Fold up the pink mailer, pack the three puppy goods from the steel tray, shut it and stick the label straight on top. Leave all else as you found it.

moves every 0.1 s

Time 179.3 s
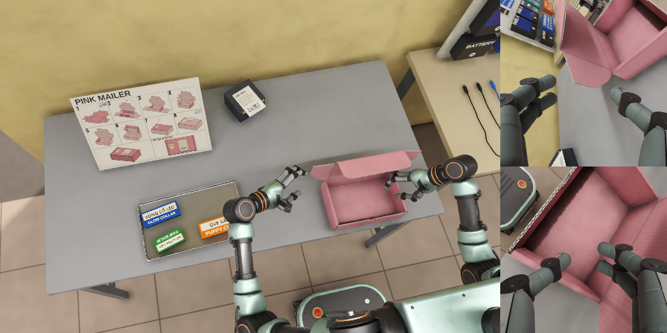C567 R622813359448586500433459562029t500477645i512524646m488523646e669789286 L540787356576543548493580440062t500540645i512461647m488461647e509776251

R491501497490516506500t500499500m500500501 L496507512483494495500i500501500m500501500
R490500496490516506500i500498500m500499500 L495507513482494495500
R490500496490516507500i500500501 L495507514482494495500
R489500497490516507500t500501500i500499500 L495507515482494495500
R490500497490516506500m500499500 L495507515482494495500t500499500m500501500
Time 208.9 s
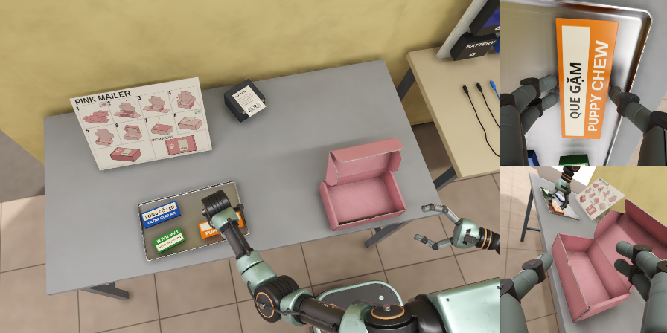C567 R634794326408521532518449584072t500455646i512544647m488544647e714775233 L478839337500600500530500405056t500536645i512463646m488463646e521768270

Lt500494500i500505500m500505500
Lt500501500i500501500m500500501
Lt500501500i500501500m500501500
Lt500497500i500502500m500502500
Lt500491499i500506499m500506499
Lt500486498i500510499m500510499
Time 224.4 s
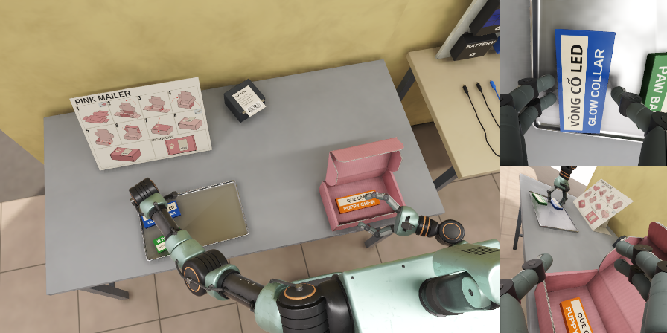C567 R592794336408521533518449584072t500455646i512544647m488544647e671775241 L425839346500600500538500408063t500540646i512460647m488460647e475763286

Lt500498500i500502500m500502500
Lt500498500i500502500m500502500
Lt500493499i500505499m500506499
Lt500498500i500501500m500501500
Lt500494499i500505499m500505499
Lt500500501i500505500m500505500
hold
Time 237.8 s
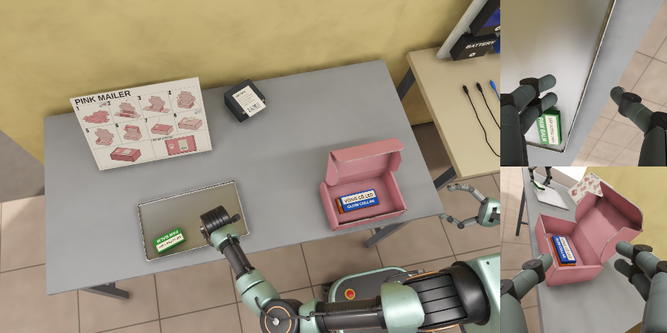C567 R653794343408521533518449584072t500455646i512544647m488544647e736775249 L471825323492600504547507412062t500540645i512461647m488461647e523748257

B511565500
B511563500
B510558499
B509551499
B507540500
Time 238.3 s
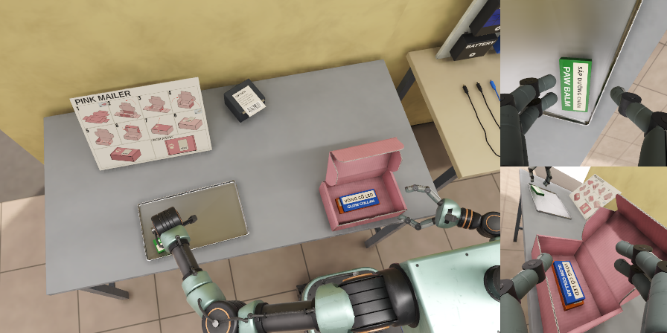C567 R621794342408521533518449584072t500455646i512544647m488544647e704775247 L440825322493600504546507412062t500540645i512461647m488461647e491748256

B505528500
B503515500
hold
hold
hold
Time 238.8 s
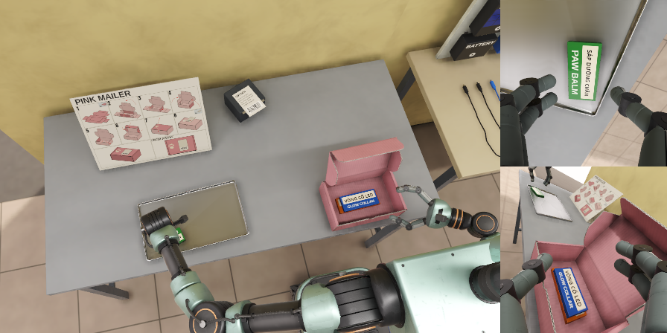C567 R617794341408521533518449584072t500455646i512544647m488544647e697774248 L435824322492600504546507412062t500540645i512461647m488461647e483748255

hold
hold
L495515501498499496500
L494528504496499492500
L500531506497500493500
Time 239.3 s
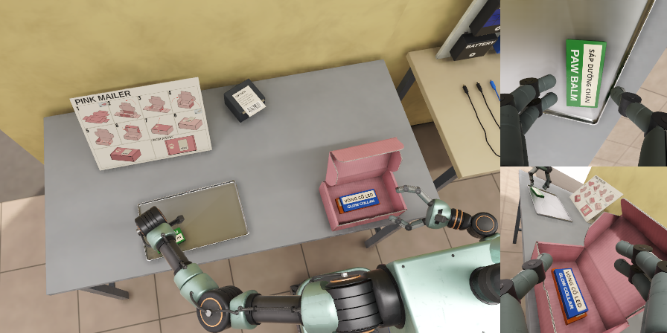C567 R616794341408521533518449584072t500455646i512544647m488544647e696775247 L433832323500600501548501412062t500540645i512461647m488461647e487754264

L503525503t500497500i500503500m500503500
R502500499 L501514500
L500505499
L500502500
L501505500t500494499i500505499m500505499
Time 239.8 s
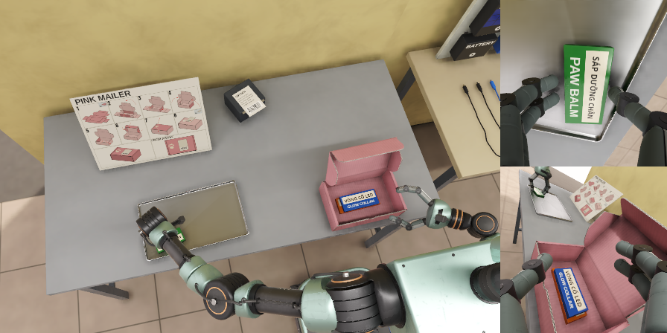C567 R616794341408521533518449584072t500455646i512544647m488544647e696775247 L433839323501600500547500412056t500537645i512464647m488464647e490758272

L501504501t500499500i500501500m500501500
Lt500494499i500505499m500505499
L501498500t500490498i500508499m500508499
hold
Lt500490498i500508499m500508499
Lt500489498i500508499m500509499
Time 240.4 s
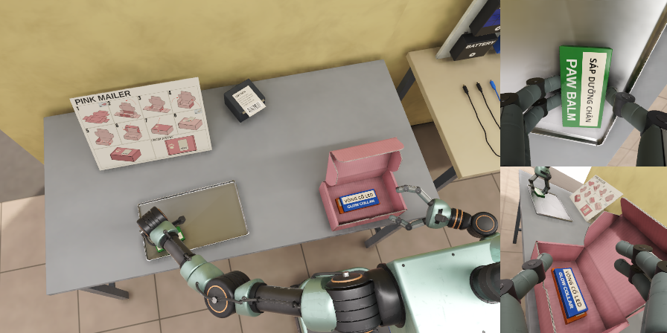C567 R616794341408521533518449584072t500455646i512544647m488544647e696775247 L433840324500600500547500412045t500531645i512469646m488469646e490758272

Lt500487498i500510499m500510499
Lm500510498
L501493499
L501485499500500501500i500510498
L500473499501500504500
L504464500503501506500
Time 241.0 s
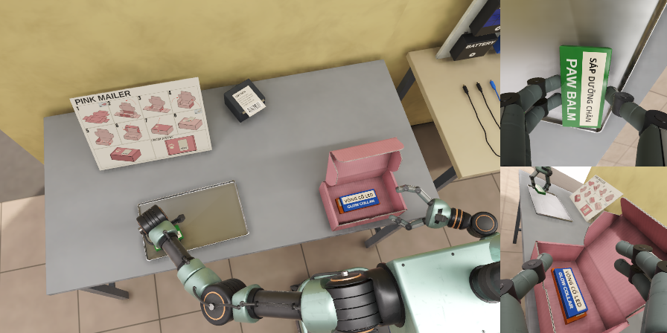C567 R616794342408521533518449584072t500455646i512544647m488544647e696775247 L433832324497600501547503412045t500531645i512469646m488469646e488756268

L521470507502505503500
L540484515500510499500
L549493519499513497500
L549494517498513497500
L549492514498513498500
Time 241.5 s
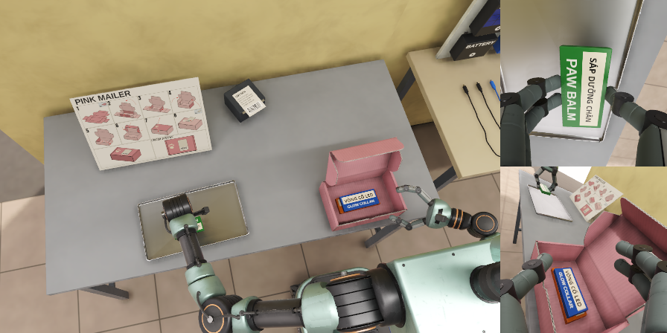C567 R616794342408521533518449584072t500455646i512544647m488544647e696775247 L454825331498600501529502404045t500531645i512469646m488469646e488755259

L551490511499513498500
L551488507499512498500
L552487505499512498500
L552485503499513499500
L548485500499512499500
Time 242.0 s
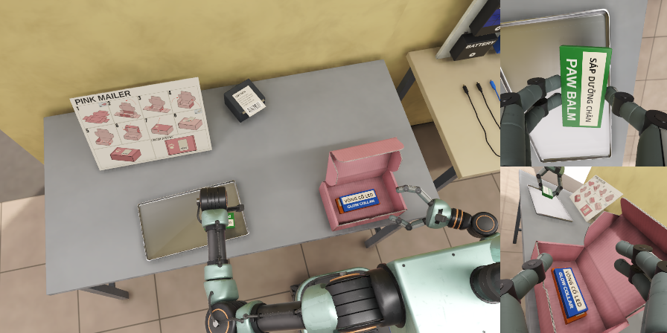C567 R616794341408521533518449584072t500455646i512544647m488544647e696775247 L480819334500600500507500400045t500531645i512469646m488469646e491760256

L533489499500508499500
hold
hold
hold
hold
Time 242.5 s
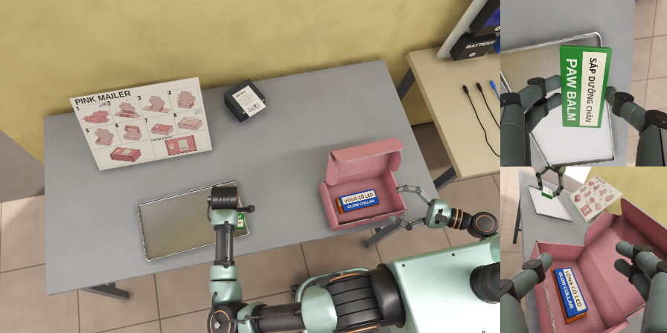C567 R616794341408521533518449584072t500455646i512544647m488544647e696775247 L486818334501600500502500400045t500531645i512469646m488469646e492761255

hold
L502498500
hold
hold
L501499500
hold
